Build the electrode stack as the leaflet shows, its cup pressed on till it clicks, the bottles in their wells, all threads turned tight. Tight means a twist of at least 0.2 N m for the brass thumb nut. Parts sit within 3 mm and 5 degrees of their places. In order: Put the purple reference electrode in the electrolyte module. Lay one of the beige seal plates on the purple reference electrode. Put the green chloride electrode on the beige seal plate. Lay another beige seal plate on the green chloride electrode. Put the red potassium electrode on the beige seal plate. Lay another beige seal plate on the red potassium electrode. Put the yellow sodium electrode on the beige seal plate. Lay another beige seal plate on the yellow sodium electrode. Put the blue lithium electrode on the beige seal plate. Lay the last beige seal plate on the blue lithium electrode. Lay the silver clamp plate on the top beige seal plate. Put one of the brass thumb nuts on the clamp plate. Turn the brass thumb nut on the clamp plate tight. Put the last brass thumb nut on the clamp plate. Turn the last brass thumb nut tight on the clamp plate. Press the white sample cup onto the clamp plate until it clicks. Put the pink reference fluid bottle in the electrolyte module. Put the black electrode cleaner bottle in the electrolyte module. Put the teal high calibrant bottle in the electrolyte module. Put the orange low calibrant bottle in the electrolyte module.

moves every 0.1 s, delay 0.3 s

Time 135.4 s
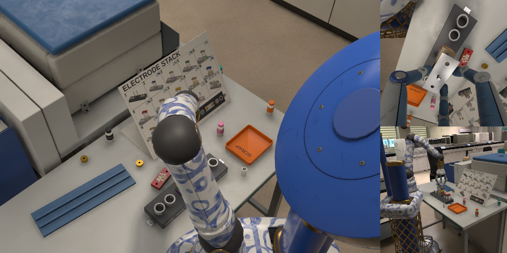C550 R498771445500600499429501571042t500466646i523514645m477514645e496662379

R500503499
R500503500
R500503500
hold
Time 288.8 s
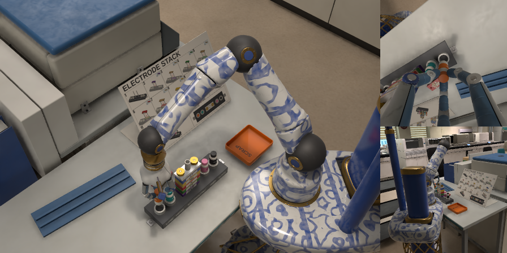C550 R477780422500600500403500526016t500483646i514508647m487508647e536680463

R501503497
R501503497
R501504498
R500504498
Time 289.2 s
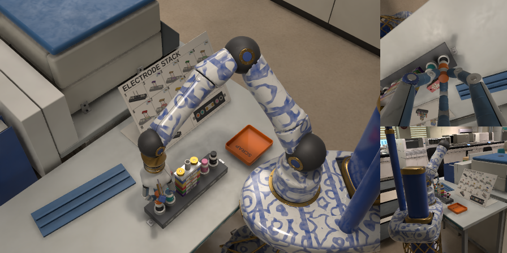C550 R477782420500600500403500526016t500483646i514508647m487508647e535680463

R500504499
R500504500
R500503500
R500503500
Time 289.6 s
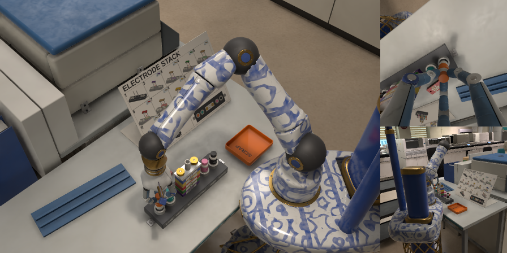C550 R477784419500600500403500526016t500483646i514508647m487508647e534681462

R500504500
R500505500
R500505500
R500504500
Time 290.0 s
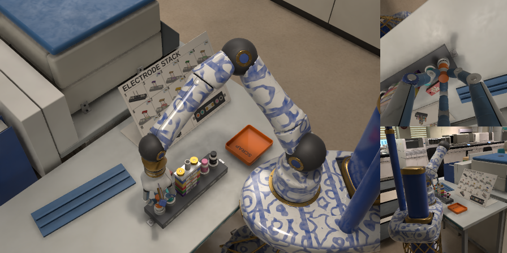C550 R477785419500600500403500526016t500483646i514508647m487508647e533682462

R501504500
R501504500t500507497i492495496m508495496
R500503500t500502499i497498499m503498499
Rt500499500i501500500m499500500
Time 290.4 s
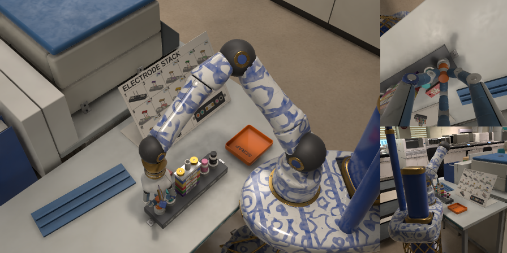C550 R477787419500600500403500526016t500483646i514508647m487508647e532683462

Rt500499500i501501500m499500500
Rt500498500i501501500m499501500
Rt500498500i502501500m498501500
Rt500495499i505503499m494503499
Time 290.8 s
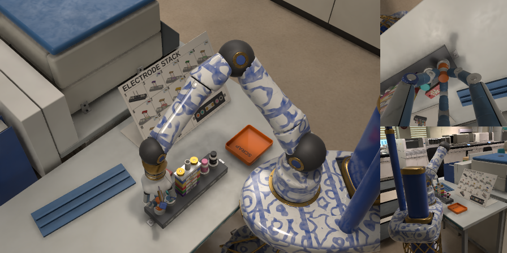C550 R477789419500600500403500526018t500482647i515508647m487508647e532683462

Rm494503499
Rt500498500i503502500
Ri501501500
hold
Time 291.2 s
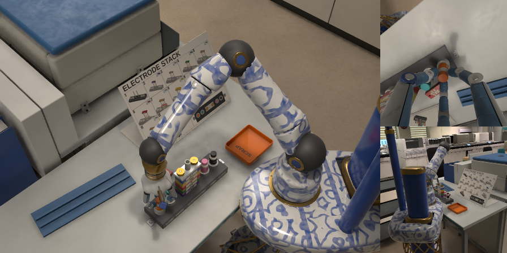C550 R477789419500600500403500526024t500479647i518510647m484509647e532683462

hold
R500488500t500498500i501501500m499501500
R499474499t500497500i502502500m498501500
R496462494t500491500i507504500m493504500
R493456488t500492500i507504500m493504500
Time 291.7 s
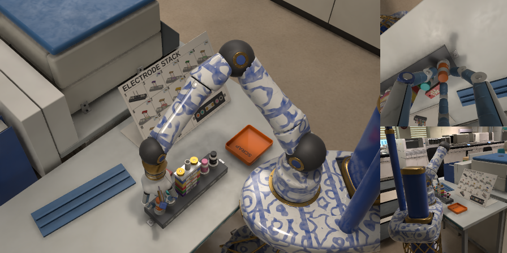C550 R477789419500600500403500526031t500477646i520512647m480512646e532683462

R490454483e507488486
R489453481t500499500i502501500m498501500
R488454480t500495500i505503500m495503500
R488457481t500489500i510506500m490506500
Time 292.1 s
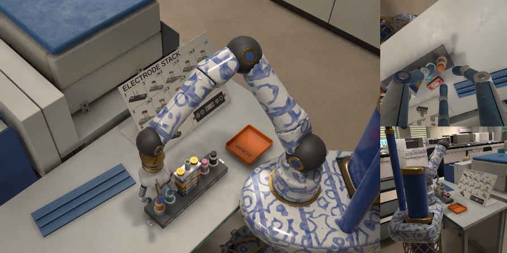C550 R476774417500600500403500526044t500469647i526515647m474515646e536679461

R490466484t500484500i514508500m486508500
R493476489t500485500i514508500m486508500
R496488495t500490500
hold
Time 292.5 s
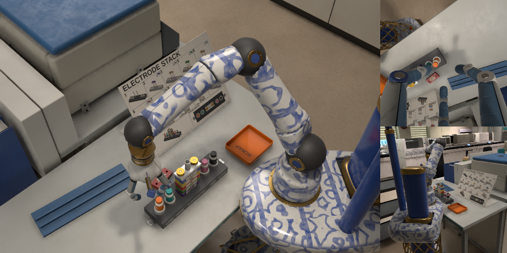C550 R471755409500600500403500526058t500462647i532519647m468518647e537676455

hold
R500500500
hold
hold
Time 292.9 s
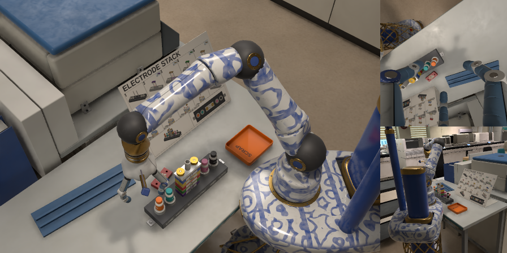C550 R469749406500600500403500526088t500448647i545526647m455526647e536676452

hold
hold
hold
hold
